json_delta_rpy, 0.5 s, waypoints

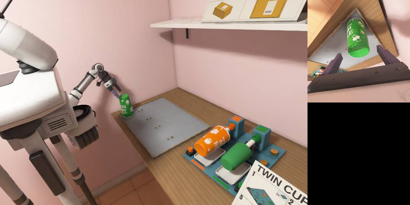R 543 466 1000, 38 -18 -91, 44 90 0, 100. Base. Camera 271 -697 1508, 37 80 -48, 86 -48 -15

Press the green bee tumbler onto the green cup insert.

{"arm": {"position": {"x": 24.8, "y": -14.1, "z": -81.1}}, "base": {"forward": 0.2, "left": 0.0, "turn_left": 0.0}}
